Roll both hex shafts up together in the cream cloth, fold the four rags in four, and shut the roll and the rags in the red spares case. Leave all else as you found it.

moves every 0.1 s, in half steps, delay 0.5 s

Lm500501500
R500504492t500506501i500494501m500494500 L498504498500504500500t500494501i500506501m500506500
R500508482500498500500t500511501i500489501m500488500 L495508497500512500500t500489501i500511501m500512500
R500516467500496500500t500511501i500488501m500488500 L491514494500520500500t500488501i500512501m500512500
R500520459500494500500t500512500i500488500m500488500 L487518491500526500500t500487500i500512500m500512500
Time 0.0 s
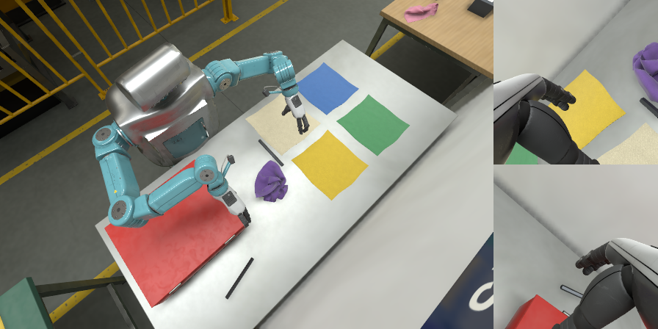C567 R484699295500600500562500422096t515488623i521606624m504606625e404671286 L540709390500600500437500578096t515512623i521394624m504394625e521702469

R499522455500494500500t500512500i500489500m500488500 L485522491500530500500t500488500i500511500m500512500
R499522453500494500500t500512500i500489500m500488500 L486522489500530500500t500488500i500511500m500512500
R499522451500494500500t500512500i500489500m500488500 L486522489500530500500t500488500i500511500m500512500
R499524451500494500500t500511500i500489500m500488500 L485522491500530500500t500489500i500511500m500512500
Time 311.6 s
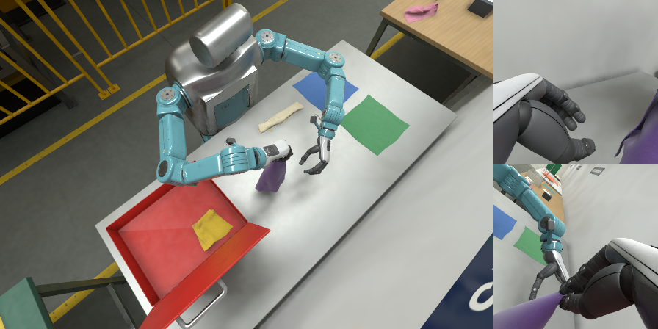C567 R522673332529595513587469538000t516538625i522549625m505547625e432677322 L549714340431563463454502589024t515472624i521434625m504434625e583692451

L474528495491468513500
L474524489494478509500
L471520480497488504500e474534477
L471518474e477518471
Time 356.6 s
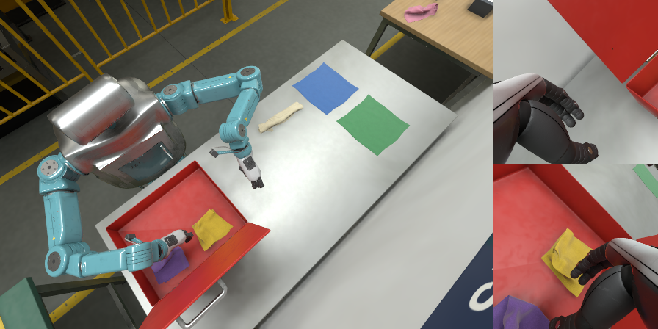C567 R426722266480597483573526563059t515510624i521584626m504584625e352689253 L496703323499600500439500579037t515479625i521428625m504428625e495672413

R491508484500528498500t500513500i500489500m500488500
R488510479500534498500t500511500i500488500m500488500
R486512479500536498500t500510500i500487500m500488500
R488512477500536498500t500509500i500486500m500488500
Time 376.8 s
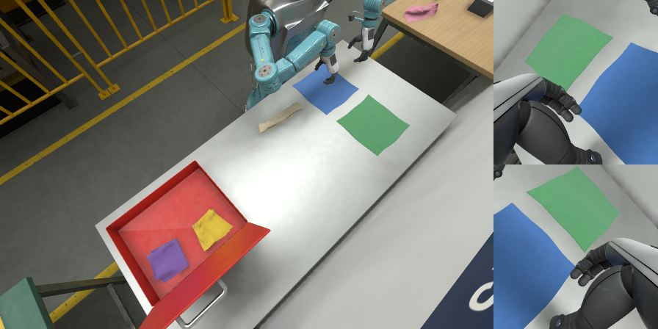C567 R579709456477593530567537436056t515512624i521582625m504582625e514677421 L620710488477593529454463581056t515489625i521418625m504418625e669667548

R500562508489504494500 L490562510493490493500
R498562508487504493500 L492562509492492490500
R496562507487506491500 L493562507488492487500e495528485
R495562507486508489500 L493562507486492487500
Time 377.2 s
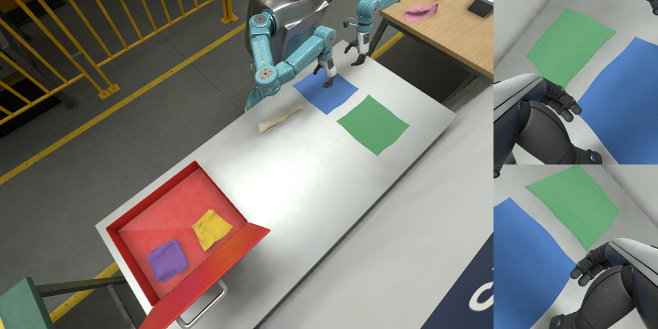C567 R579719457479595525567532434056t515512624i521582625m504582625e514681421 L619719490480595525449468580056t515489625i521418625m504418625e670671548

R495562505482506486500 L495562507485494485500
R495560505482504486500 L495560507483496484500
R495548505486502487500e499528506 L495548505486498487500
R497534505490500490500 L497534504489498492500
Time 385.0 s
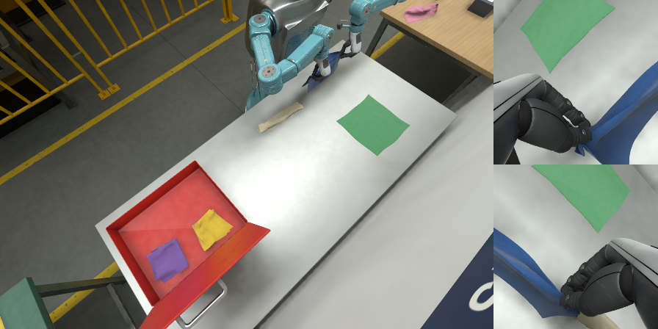C567 R574720465472590532559543431000t516540625i522552626m507550626e516678421 L612721498473591532441458569000t517460625i522447626m503454624e668671545

R498500498
hold
hold
hold
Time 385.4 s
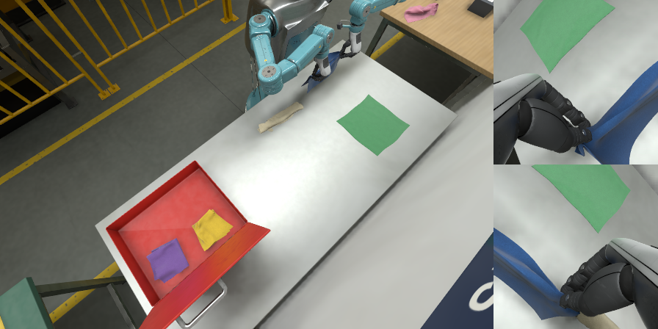C567 R574720465472590532559543431000t516540625i522552626m507550626e516678421 L612721498473591532441458569000t517460625i522447626m503454624e668671545

hold
hold
hold
hold
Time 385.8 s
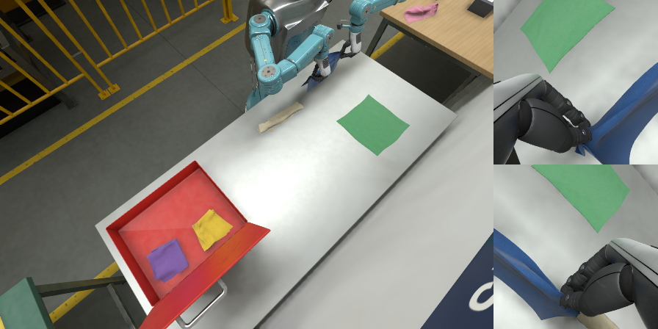C567 R574720465472590532559543431000t516540625i523552626m507550626e516678421 L612721498473591532441458569000t517460625i522447626m503454624e668671545

R505504493 L505504493
R511510486 L513510486502500502500
R518514479502500500500 L518514479
R521516474502500502500 L523516474502500502500
R524518472502500502500 L524516472
R524518472 L524518472502500500500
R524518472502500500500 L524518472502500500500
R522516472502500500500 L524518472502500502500
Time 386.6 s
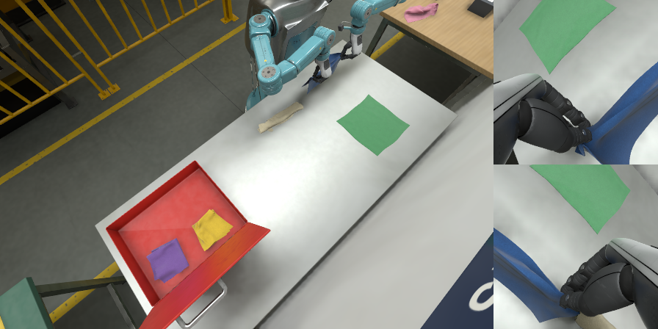C567 R575722463472590532559543431000t516540625i523552626m507550626e516679421 L614722496472590533441457568000t517460625i522447626m503454624e669672545

R521518474504500503500 L523518474502500502500e499506496
R523522474 L523520474504500503500e499506496
R521524474502500502500 L521522474504500503500e497510493
R521522474504500503500 L521524476502500502500e497512493
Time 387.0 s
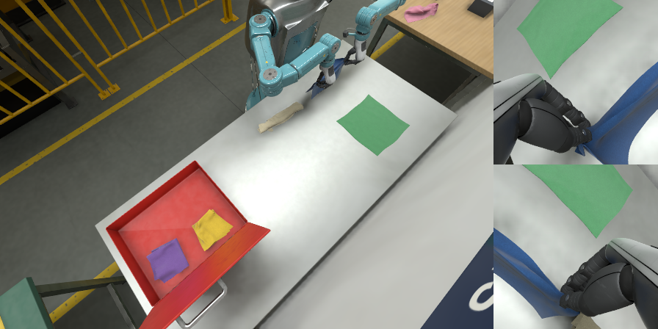C567 R580725457471590534558545432000t516540625i523552626m507550626e517682421 L619725490471589534442455568000t517460625i522447626m503454624e669675545

R521524478 L521526478502500502500
R519528477502500502500 L521526478502500502500
R517528477502500502500 L519528477502500502500
R518528479 L518530479502500500500
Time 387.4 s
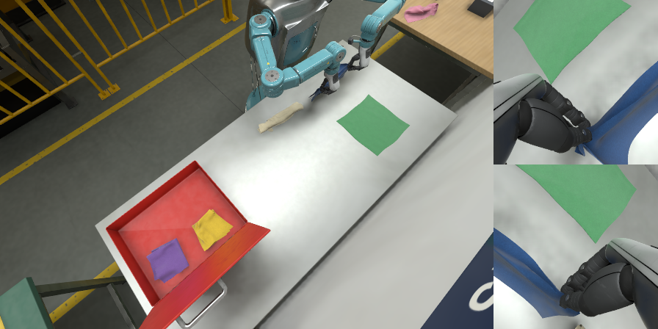C567 R585730451469588536557547433000t516540625i523552626m507550626e518684421 L624729485469588536443452567000t517460625i522447626m503454624e668677544

R518530479502500500500 L518530479504500501500
R518530479504500503500 L518528479504500503500
R517528477504500503500 L518528479
R518528479 L518528479502500502500
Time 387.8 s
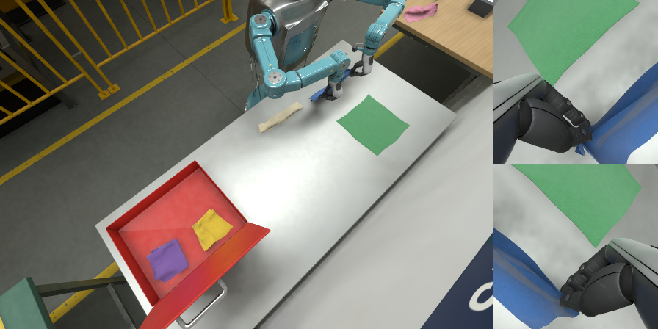C567 R589735446467587538556550434000t516540625i523552626m507550626e521686422 L628735480467587537444450566000t517460625i523447626m503454624e668680542

R518528479502500502500 L519530477504500503500
R519528477504500503500 L519528477
R519528477 L521526478502500502500
R519526477502500500500 L519524477502500502500
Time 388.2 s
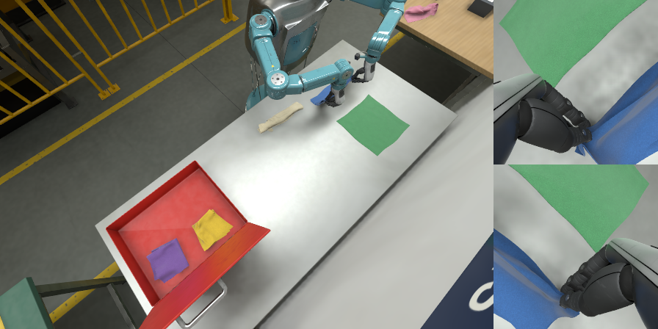C567 R593741442466585540555552435000t516540625i523552626m507550626e523689423 L632741475466585540445448565000t517460625i522447626m503454624e666683539

R516518483502500502500 L516520483
R511512488 L511512488
R505504493 L505506495500500500500
hold
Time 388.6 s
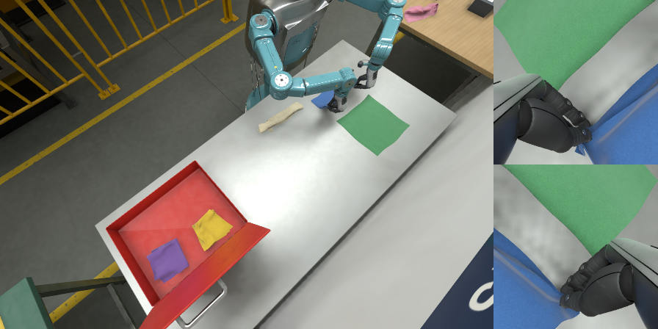C567 R597747437464584542555555437000t516540625i523552626m507550626e527692424 L636747471464584542445445563000t517459624i522447626m503454624e664687536

R500500500
hold
hold
hold
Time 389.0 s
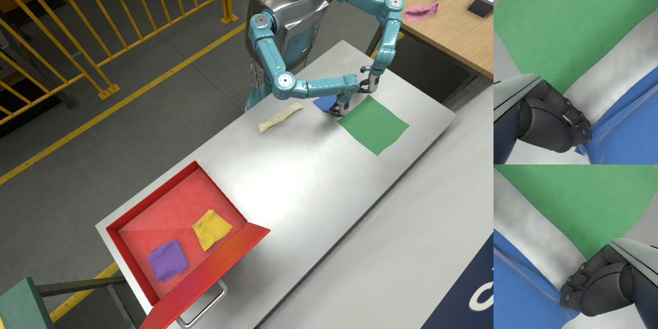C567 R600750434463583543554556437000t516540625i523552626m507550626e531694426 L639750467463583542446444563000t517459624i522447627m503454624e663689533

hold
hold
hold
hold
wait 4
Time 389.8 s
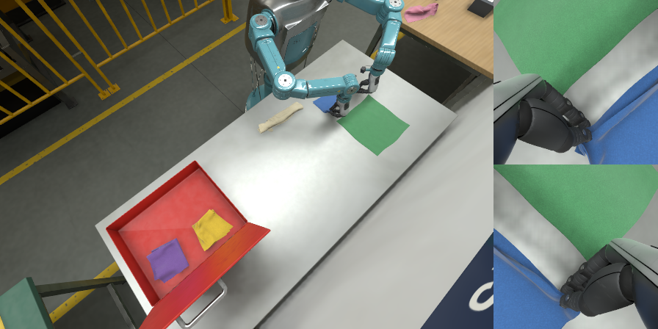C567 R600750434463583542554556437000t516540625i523552626m507550626e531694426 L639750467463583542446444563000t517459624i522447627m503454624e663689533

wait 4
R500498498498500498500t502531485i496479490 L500498498t501471486i496524488
R503498496t501518492i498490495m498497497 L503498496498500498500t500484492i497513494m501499498
R503496496496500497500t499498498i499507499m499511500 L502496498496500497500t498504498i499496499m501486501
R500496498496500497500t499486500i499515500m499515500e496490497 L502498498495500497500t498515500i499487500m501480502
R501496496496500497500t499483500i498515499m499514500 L504496499495500497500t499517501i500483500m501484501
R501496494496500497500t500487501i499512500m499510500 L507494497497500495500i500488499m501489500
R502494490493500495500t500495500i500504500m499505500 L509492496493500495500t500505500i500496499m501496500
R501490486489500492500 L511490496491500492500t500501500
R502486482490500490500 L515486495490500490500
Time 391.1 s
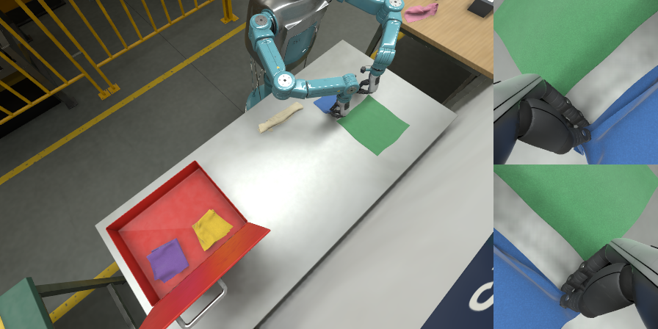C567 R600750433465584541555554436000t516540624i522554626m505553625e530694426 L639750467464584541445445564000t516459623i521446626m503449624e663689533

R504480480490500490500t500501500 L520482494488500489500
R508472479486500489500 L521474488486500489500
R512466480482500486500 L519466485484500487500e508476510
R516460479481500484500 L518458481481500484500e507472507
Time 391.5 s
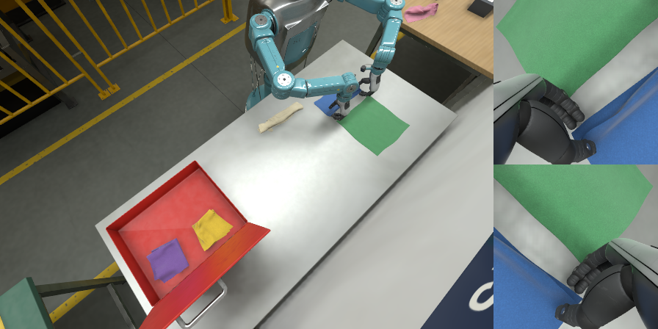C567 R601749432467586538556550434029t515525625i521569625m504568625e529692425 L640749466467586538444450566029t515475624i521431625m504432625e663688535

R518460481481500482500 L516458479481500484500
R514472489488500487500 L509472485486500489500
R505490497
hold
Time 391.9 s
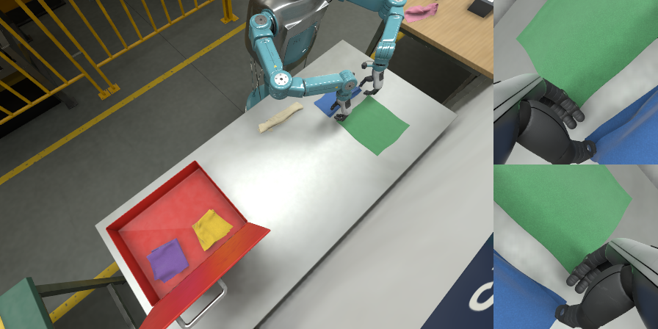C567 R602745428474592530560540430028t515525624i521568626m504569625e526690424 L645745464474592530440460570029t515475624i521432625m505432625e665686537

L500500500
hold
R507500495498500500500t500494500i500505500m500505500 L505500493500500498500t500506500i500494500m500494500
R517502485496500497500t500489500i500511500m500510500 L514502480496500497500t500511500i500488500m500488500
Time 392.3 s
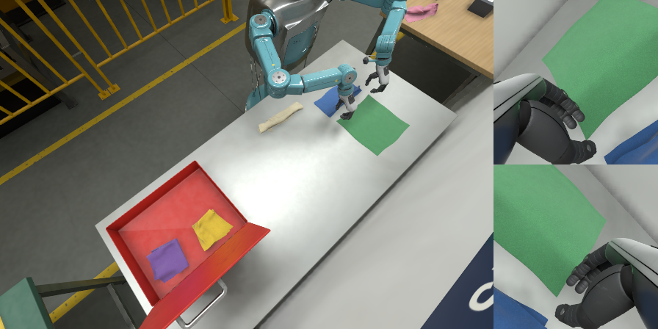C567 R605738424484597519563524426028t515526624i521568626m504569625e524687423 L648738460484597518437475574029t515475624i521432625m505432625e666681539

R532502474495500495500t500487500i500512500m500512500 L523502468495500495500t500512500i500488500m500488500
R541504465493500495500 L529502457493500495500
R546504462491500494500 L534502452491500492500
R547504460489500492500e533496511 L536504450491500492500
R547504460489500492500 L536506450489502492500
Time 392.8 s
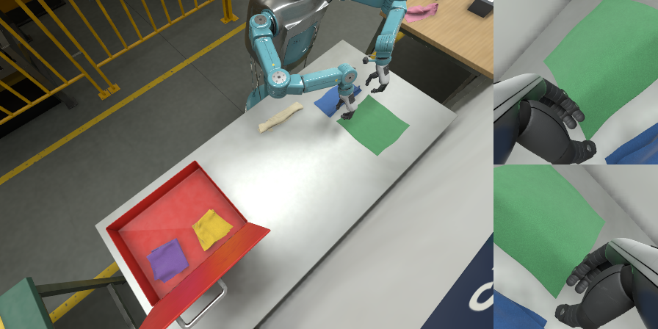C567 R606738423485597518563524426030t515525625i521569626m504570625e525687423 L648738460484597518437476574031t515476624i521430625m504430625e666681538

R545506458489500492500 L536508450489502492500
R543512458490502490500 L536512452489500492500e483506474
R541516457490500490500 L538516454489498492500e481508474
R534524460489500492500 L534524460489500492500e482514478
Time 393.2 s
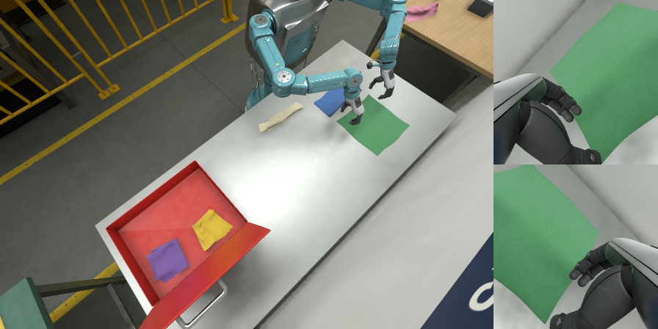C567 R614738417488598514564518425054t515512625i521581626m504582625e530688425 L654738451488598513436482575054t515487624i521419625m504419625e664682534

R529532467491500492500 L529532467491500492500
R519536477493500495500 L519536477493500495500
R511532488 L509532487
R503528496498500498500 L503528496498500498500
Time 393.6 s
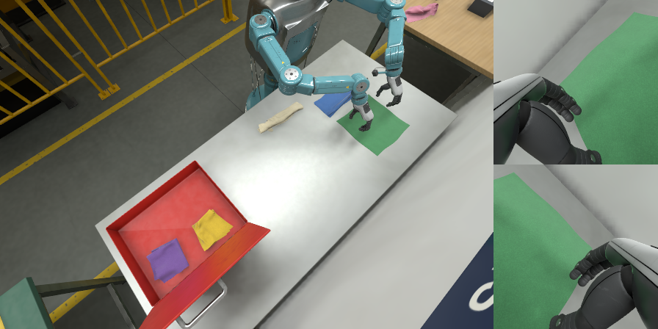C567 R624740408494600507565509424055t515512625i521581626m504582625e537688428 L662740441494600507436490576055t515488624i521419625m504418625e660684529

R502524500 L500524500
R498522500 L500522500
R500518500 L500518500
R500514500 L500512500
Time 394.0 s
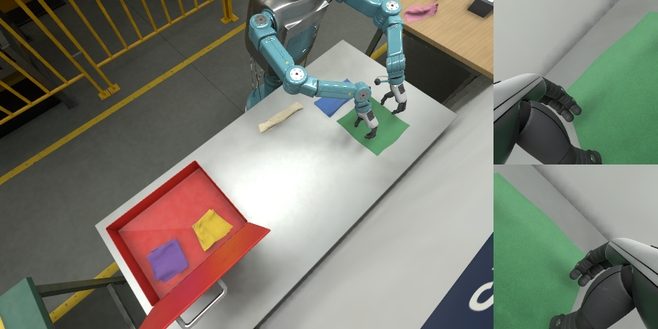C567 R630746400499600501565502424055t515512625i521581626m504582625e543692431 L669746433498600501435498576055t515488624i521419625m504418625e656688524

L500508500
R500506502 L500506500
hold
hold
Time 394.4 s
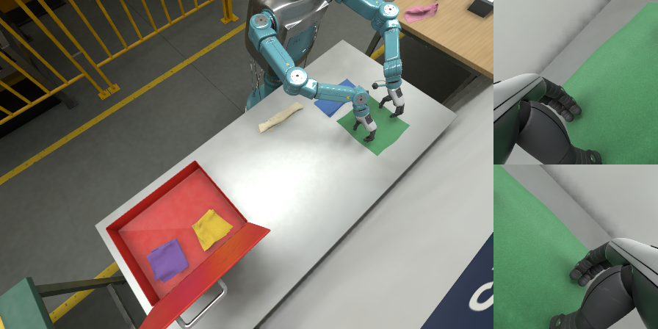C567 R631751400500600501565501424055t515512625i521581626m504582625e543695432 L669751433499600501435499576055t515488624i521419625m504418625e655691524

Rt500506500i500495500m500495500 L500504500500500500500t500494500i500505500m500504500
R500506500500500500500
Rt500506500i500495500m500495500 L500504502500500500500i500505500m500505500
Rt500505500i500494500m500495500 L500504502t500496500i500505500m500504500
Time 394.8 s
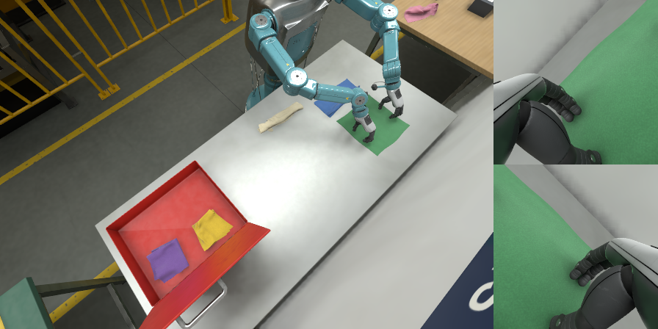C567 R631753400500600500565500424055t515512625i521581626m504582625e543695432 L669753433500600500435500576055t515488624i521419625m504419625e655692524

Ri500494500m500495500 Lt500496500i500505500m500504500
Rt500504500i500494500m500495500 Li500505500m500504500
Rt500504500i500494500m500495500 Lt500496500i500505500m500504500
Rt500505500i500494500m500495500 Lt500496500i500505500m500504500
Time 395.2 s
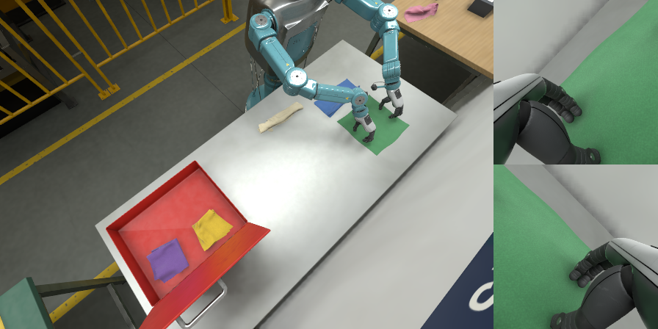C567 R631753400500600500565500424048t515515625i521578626m504579625e543696432 L669753433500600500435500576048t515484624i521422625m504421625e655692524

Rt500505500i500494500m500495500 Lt500496500i500505500m500504500
Rt500505500i500494500m500495500 Lt500496500i500505500m500504500
Rt500505500i500494500m500495500 Lt500496500i500505500m500504500
Rt500506500i500494500m500495500 Lt500496500i500505500m500504500
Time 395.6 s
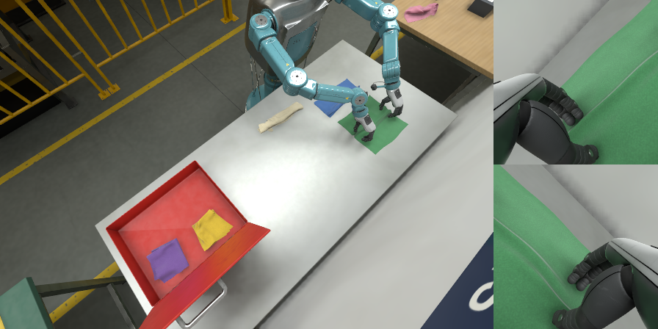C567 R631753400500600500565500424039t515519625i521572626m504573625e543696432 L669753433500600500435500576039t515480624i521427625m505427625e655692524

R498506500t500506500i500494500m500495500 Lt500496500i500505500m500504500
Rt500506500i500494500m500495500 Lt500496500i500505500m500504501
Rt500506500i500494500m500495500 Lt500495500i500505500m499504501
Rt500506500i500493500m500495500 Lt500495500i500505500m499504500
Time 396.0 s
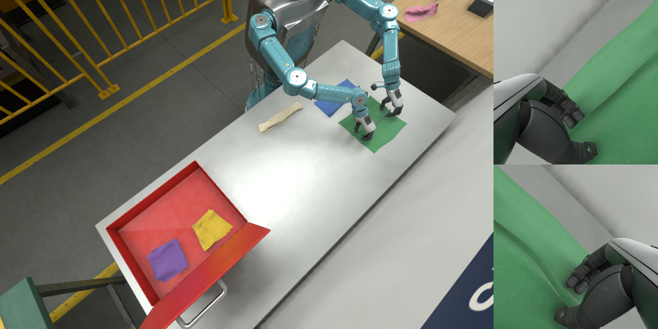C567 R631753400500600500565500424027t515523625i521565626m504566625e543696432 L669753433500600500435500576029t515476624i521433625m505432625e655692524

Rt500506499i500493499m500495500 Lt500495500i500506500m500505500
Rt500506499i500493498m500495500 Lt500495500i500506500m500505500
Rt500506500m500495500 Lt500495500i500506500m500505500
Rt500503500m500495500 Lt500495500i500506499m500505500
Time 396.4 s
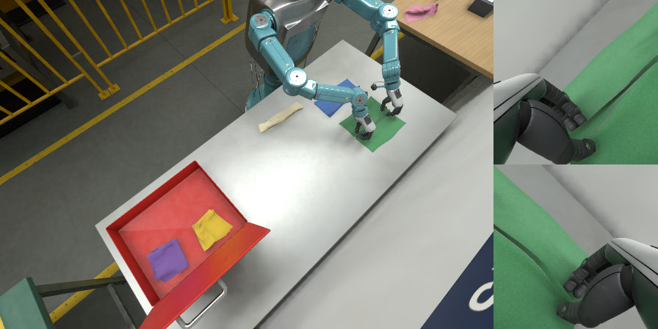C567 R631753400500600500565500424014t515530625i521557626m504560625e543696432 L669753433500600500435500576020t515472624i521439625m505437625e655692524

Rt500500499m500495500 Lt500494500i500507499m500505500
Rt500508498i499496499m500498499 Lt500494500m500505500
Rt502519494i498489496m500496497 Lt499493499m500505500
Rt503530488i497483492m501493495 Lt500495498i500503499m500501499
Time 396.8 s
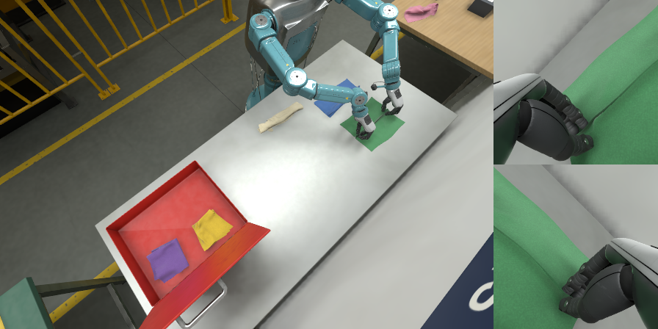C567 R631753400500600500565500424002t515535624i522550626m504554625e543696432 L669753433500600500435500576008t515467625i521445626m504443625e655692524

Rt504532485i497479490m501491495 Lt501483494i499510496m501504497
Rt504532485 Lt502472489i498517492m501508495
Lt503465484i497521489m501510495
hold
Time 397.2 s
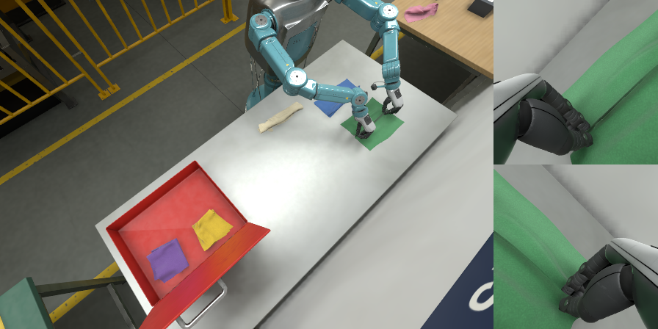C567 R631753400500600500565500424000t515535625i522550625m504549625e543696432 L669753433500600500435500576000t516464626i521450626m504448626e655692524

hold
hold
R498500498 L504502501
R497494495 L504496503
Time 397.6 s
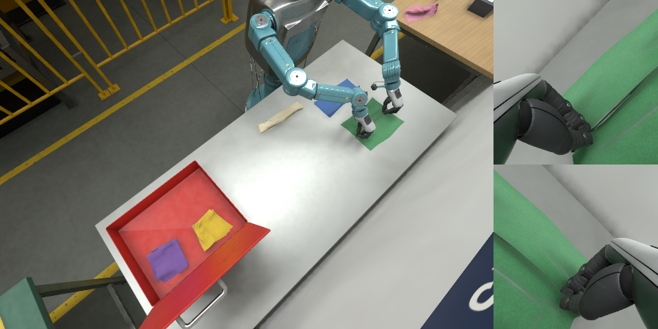C567 R631753400500600500565500424000t515538625i522550625m505549625e543696432 L669753433500600500435500576000t516463625i521451625m505450625e655692524

R499486496 L504488503
R498480498 L502480502
R498476500498500500500 L502474500498500500500
R500472498496500497500 L502472498496500497500
R503468496496500497500 L505468497
